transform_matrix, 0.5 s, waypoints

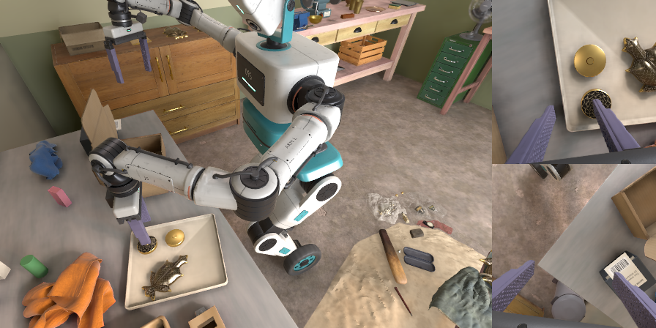R 467 -348 979, 6 1 -100, 77 64 5, 128. L 546 215 779, 0 0 -100, 13 99 0, 62. Base. Camera 444 688 1374, -28 -68 -67, -92 39 -1
right matrix: -0.636 0.769 0.056 0.467 0.771 0.637 0.014 -0.348 -0.024 0.052 -0.998 0.979; gripper: 0.128
left matrix: -0.992 0.127 0.003 0.546 0.127 0.992 -0.003 0.215 -0.003 -0.002 -1.000 0.779; gripper: 0.062
base: 0.000 0.000 0.000

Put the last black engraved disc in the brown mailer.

right matrix: -0.636 0.769 0.056 0.467 0.771 0.637 0.014 -0.348 -0.025 0.052 -0.998 0.979
left matrix: -0.983 0.129 0.134 0.552 0.127 0.992 -0.018 0.251 -0.135 -0.001 -0.991 0.814
